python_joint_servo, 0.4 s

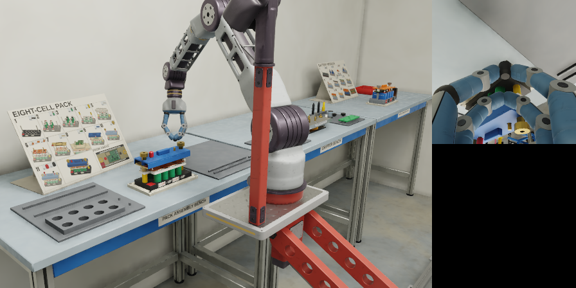R joints 13 38 92 11 65 117, 797 -85 983, -22 22 -95, -72 -69 0, 9, tips 19 -11 146, 18 14 146, -18 4 145, -18 -5 145. Torso joints 450. Base. Camera -374 989 1430, 64 -72 -29, -74 -67 1
arm.servo_j([0.235, 0.669, 1.614, 0.185, 1.134, 2.042])
arm.gripper.move(0.009)
arm.move_thumb(0.019, -0.011, 0.146)
arm.move_index(0.018, 0.014, 0.146)
arm.move_middle(-0.018, 0.004, 0.145)
arm.move_ring(-0.018, -0.005, 0.145)
torso.move(0.450)
base.move(0.000, 0.000, 0.000)

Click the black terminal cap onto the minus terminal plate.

arm.servo_j([0.174, 0.438, 1.895, 0.301, 1.044, 2.287])
arm.gripper.move(0.000)
arm.move_thumb(0.019, 0.015, 0.131)
arm.move_index(0.018, -0.024, 0.123)
arm.move_middle(-0.018, -0.030, 0.120)
arm.move_ring(-0.018, 0.029, 0.121)
